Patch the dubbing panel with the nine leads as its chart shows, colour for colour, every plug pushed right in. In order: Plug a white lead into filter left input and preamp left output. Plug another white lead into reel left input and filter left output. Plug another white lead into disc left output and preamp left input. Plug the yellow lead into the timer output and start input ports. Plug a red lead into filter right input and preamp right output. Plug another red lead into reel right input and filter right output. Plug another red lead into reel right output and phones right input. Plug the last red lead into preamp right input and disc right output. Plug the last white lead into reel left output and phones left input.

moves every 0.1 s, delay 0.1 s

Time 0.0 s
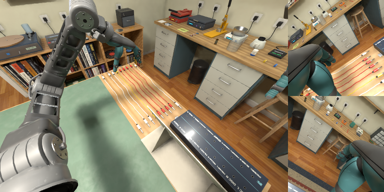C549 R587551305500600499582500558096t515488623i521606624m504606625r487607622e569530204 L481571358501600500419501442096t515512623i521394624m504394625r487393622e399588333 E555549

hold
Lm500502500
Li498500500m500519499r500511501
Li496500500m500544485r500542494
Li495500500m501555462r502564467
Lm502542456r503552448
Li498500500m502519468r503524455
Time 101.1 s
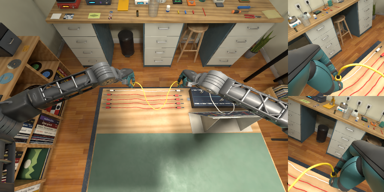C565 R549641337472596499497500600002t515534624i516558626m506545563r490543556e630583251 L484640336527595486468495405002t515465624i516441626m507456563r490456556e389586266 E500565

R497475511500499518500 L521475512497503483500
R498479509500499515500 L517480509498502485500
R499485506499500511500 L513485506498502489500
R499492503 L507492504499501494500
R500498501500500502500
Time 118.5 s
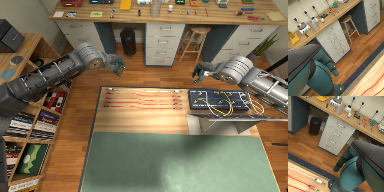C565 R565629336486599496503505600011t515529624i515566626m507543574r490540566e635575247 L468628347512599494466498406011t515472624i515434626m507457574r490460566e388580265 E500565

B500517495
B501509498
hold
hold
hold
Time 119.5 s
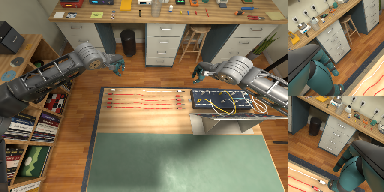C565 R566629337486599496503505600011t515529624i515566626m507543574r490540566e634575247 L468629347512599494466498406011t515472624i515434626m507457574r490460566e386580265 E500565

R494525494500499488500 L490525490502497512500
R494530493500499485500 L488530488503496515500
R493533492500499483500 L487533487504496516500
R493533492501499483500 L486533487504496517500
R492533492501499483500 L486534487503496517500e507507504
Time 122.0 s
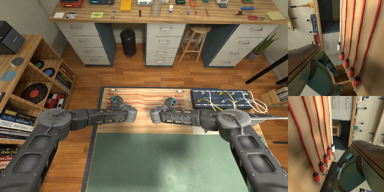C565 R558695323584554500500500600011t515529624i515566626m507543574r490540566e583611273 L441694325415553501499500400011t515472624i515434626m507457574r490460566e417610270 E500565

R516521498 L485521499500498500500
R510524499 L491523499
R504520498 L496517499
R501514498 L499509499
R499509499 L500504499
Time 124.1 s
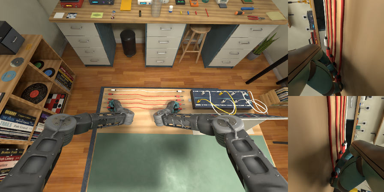C565 R564707322585553501499499600001t515536623i516559624m507544570r490540562e582617269 L435706323415553499501501400004t515467624i515440626m507456574r490460566e419616267 E500565

R501500498m500500497e500496503 L499500497t501494498i502509497m500500499r500500499
R501496499e502494503 L500497498t502487496i503516494m500500497r500500497
R497485500499499503500t501511497i502488496m500500497r500501497e511489504 L503486499499500497500t502481493i503519492
R493472501498499506500t501505499i501494499m500500497e520482506 L506474501498501494500t501486496i501512496m500500497r500500497
R487463506497497511500t501504499i501496499e526475507 L509465503497503490500t501491498i501507498m500500497r500500497
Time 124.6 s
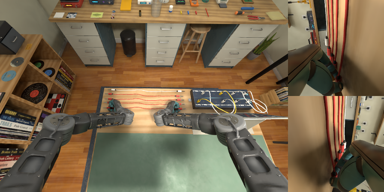C565 R564705321584554501499500600001t515536623i516559624m507544566r490541558e584614270 L435704322416555499501500400002t515467624i516443626m507456572r490460564e417614268 E500565

R483461509496496514500t501505499i501495499m500501498r500501499e527473506 L512462502495504486500t501490497i501509497m500500497
R481465512496496516500t501508498i501493498e523476504 L512466502495505483500t501488496i502512495m500500497r500500497
R480472514496496517500t501510497i501490497r499502499e519481501 L510472502495505483500t502486496i503514495m500500497r500499497
R481475515496496517500t501508497i501492497e517482500 L509476502495504483500t502485495i503515494m500500497
R482476516496496517500t501504498i501495498 L509477503495504483500t502483494i503517493m500500497r500499498
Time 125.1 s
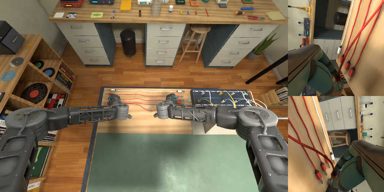C565 R554687326567574501491506599002t515535623i516560625m507545563r490543556e597602273 L441687323433575501492494401002t515466624i516442626m507456567r490460559e400601268 E500565

R482477516496496518500t501504499 L509477503495505483500t501489497i501512496m500500497r500499498
R481477516495495518500 L509477503495505483500t502491497i501510496
R481477515495495517500t500506499i500494499 L508477503494505483500t501493498i500508498m500499498r500499499
R482477516496496517500i500495499 L508477503494505483500r500499499
R482478516496496518500 L508477503495505483500t501491497i501509497
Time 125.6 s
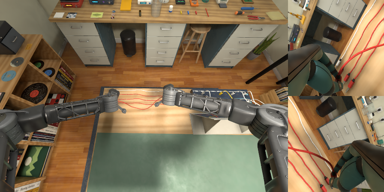C565 R543675334540592498480511597002t515535624i516560624m507545563r489544555e604594272 L447675325460592498480489403002t515466624i516442626m507456563r490458556e387592262 E500565

R482478516496496518500t501507498i501493498e506490500 L509478503495504483500e484486490
R482477516496496517500i501492498 L509478504495504482500e486485491
R482477516496496517500i501493498 L508478504495505482500e487488490
R482478515496495518500 L508479503495505483500
R482479516496495518500t501508498i501492498 L509479503495505483500t502489497i502510496
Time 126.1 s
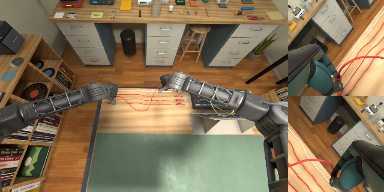C565 R531664342510599492470510595002t515535624i516560625m507545562r489544555e606590272 L453663326491599492468489406003t515466624i516442626m507455563r490457556e379585257 E500565

R482478517496496517500t501507498i501493498 L509479504495505483500t501491498i501509497
R481478516496496517500 L508478504495505483500
R481479515495496517500 L508479503495504482500t501492498i501507498
R482480515495495518500 L508479503494504482500
R482480516496495518500 L509480503494505483500t501491497i501509497
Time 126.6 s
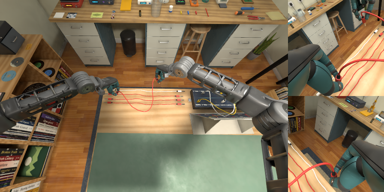C565 R520652351479596483459507591002t515535624i516560625m507545562r489544555e604590274 L459651328521596483456494410003t515466624i516442626m507455563r490457556e375582253 E500565

R482480516496496517500 L509480504495505483500t501492498i501508498
R485483513497497514500 L508484503496504486500
R489488509498498511500 L506488502497503489500i501508497
R494494505499499506500 L504494500
hold
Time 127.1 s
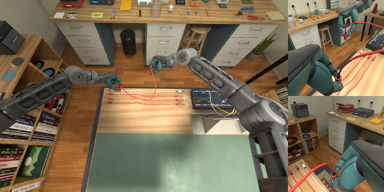C565 R510642358455586475452500588002t515535624i516560625m507545562r489544555e597594276 L464641329544586473448500414003t515466624i516442626m507455563r490457556e375585252 E500565

L500499500500500499500
hold
L500500500
hold
hold
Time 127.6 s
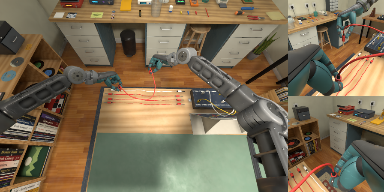C565 R510641358453585474452500588002t515535624i516560625m507545562r489544555e596594276 L465641329546584473448501415003t515466624i516442625m507455563r490457556e375586252 E500565

hold
R501499500
hold
hold
hold
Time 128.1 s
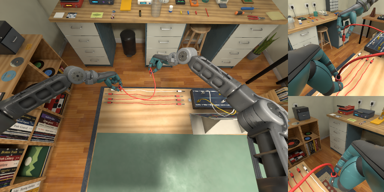C565 R510641358454585475452500588002t515535624i516560625m507545562r489544555e596594276 L465641329546584473448501415003t515466624i516442625m507455563r490457556e375586252 E500565

hold
B500499500
B500496499
B499489497
B499481494
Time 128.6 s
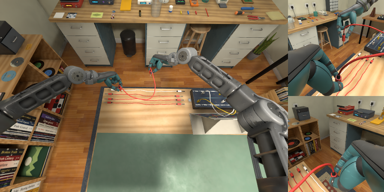C565 R510641358453585475452500588002t515535624i516560625m507545562r489544555e597594276 L464641329546584473448501415003t515466624i516442625m507455563r490457556e375586252 E500565

R502501499 B500472491
B500465489
B500458487
B501451485
B501446483
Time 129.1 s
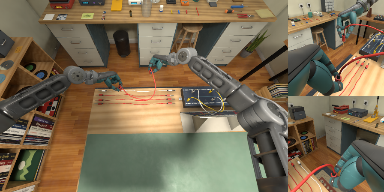C565 R510641358453585475452500588002t515535624i516560625m507545562r489544555e597594276 L464641329546584473448501415003t515466624i516442625m507455563r490457556e375586252 E500565

B501441481
B503437480
B504433479
B505431479
B507430478
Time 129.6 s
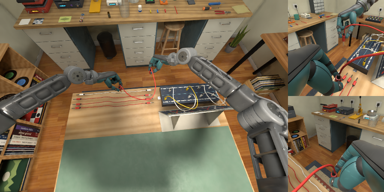C565 R510641358453585475452500588002t515535624i516560625m507545562r489544555e597594276 L465641329546584473448501415003t515466624i516442625m507455563r490457556e375586252 E500565

B508429478
B508429478
Lt502491497i501507498 B509431478
B511434479
B512437480
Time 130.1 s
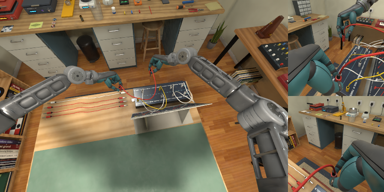C565 R510641358454585474452500588002t515535624i516560625m507545562r489544555e596594276 L465641329546584473448501415003t515466624i516442625m507455563r490457556e375586252 E500565

B511441481
B511446483
B511452485
B510458486
B508465488
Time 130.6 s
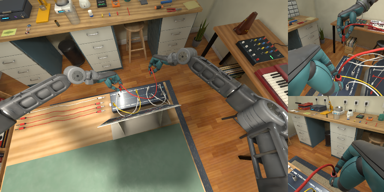C565 R510641358454585475452500588002t515535624i516560625m507545562r489544555e596594276 L465641329546584473448501415002t516466624i516441626m507455563r490457556e375586252 E500565

B507472491
B506480494
B503488496
B501495498
hold
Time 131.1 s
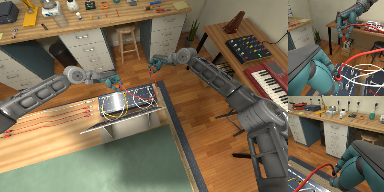C565 R510641358454585475452500588002t515535624i516560625m507545562r489544555e596594276 L465641330546584473448501415002t516466624i516441626m507455563r490457556e375586252 E500565

hold
Rt501506498
hold
hold
Lt500493498i501508498
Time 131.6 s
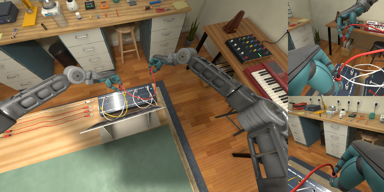C565 R510641358454585474452500588002t515535624i516560625m507545562r489544555e596594276 L465641329546584473448501415002t516466624i516441626m507455563r490457556e375586252 E500565

hold
hold
R494510498500500501500 L506510501
R486522496500500502500 L512523503499500499500
R479534493500500503500 L519535504
